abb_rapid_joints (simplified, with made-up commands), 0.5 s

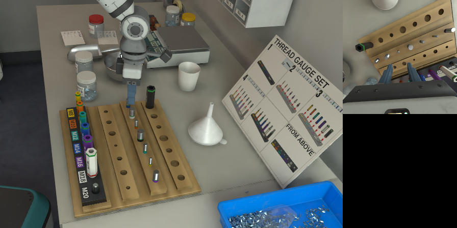R joints -8 37 102 0 41 4, 595 71 160, 0 0 -100, 6 -100 0, 40. Torso joints 518. Base. Camera 694 -756 782, 2 77 -63, 99 6 10
MoveAbsJ [-7.6,36.7,102.3,-0.2,41.3,4.3], v10, fine, tool0;
g_MoveTo 39.5;
Set_torso [517.7];
Set_base [0.0,0.0,0.0];

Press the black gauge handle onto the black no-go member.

MoveAbsJ [-17.6,45.9,89.3,0.3,44.8,23.4], v300, fine, tool0;
Set_base [0.1,0.0,0.0];
